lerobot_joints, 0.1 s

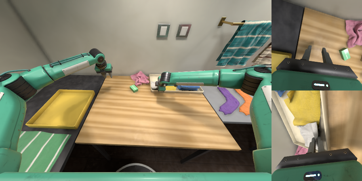R joints 97 36 -117 94 -122 54 168, 731 -198 816, 56 -2 -83, -83 4 -56, 8. L joints 90 38 -87 82 77 -76 47, 752 225 913, 34 -6 -94, 1 -100 6, 38. Torso joints 538. Base. Head 0 43. Camera 139 0 1334, 73 0 -69, 0 -100 0
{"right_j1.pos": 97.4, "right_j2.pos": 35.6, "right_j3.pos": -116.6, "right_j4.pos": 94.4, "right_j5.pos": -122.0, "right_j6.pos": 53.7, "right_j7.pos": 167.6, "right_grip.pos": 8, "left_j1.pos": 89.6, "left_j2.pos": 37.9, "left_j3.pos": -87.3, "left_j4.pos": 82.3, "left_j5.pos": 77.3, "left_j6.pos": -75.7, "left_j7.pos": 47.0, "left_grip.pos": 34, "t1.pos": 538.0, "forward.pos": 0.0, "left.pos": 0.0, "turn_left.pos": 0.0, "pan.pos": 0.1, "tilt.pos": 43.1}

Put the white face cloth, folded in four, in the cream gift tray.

{"right_j1.pos": 95.2, "right_j2.pos": 36.6, "right_j3.pos": -115.2, "right_j4.pos": 96.6, "right_j5.pos": -128.9, "right_j6.pos": 54.8, "right_j7.pos": 171.4, "right_grip.pos": 5, "left_j1.pos": 89.5, "left_j2.pos": 38.0, "left_j3.pos": -87.4, "left_j4.pos": 82.3, "left_j5.pos": 77.2, "left_j6.pos": -75.6, "left_j7.pos": 47.0, "left_grip.pos": 34, "t1.pos": 539.3, "forward.pos": 0.0, "left.pos": 0.0, "turn_left.pos": 0.0, "pan.pos": 0.1, "tilt.pos": 43.1}
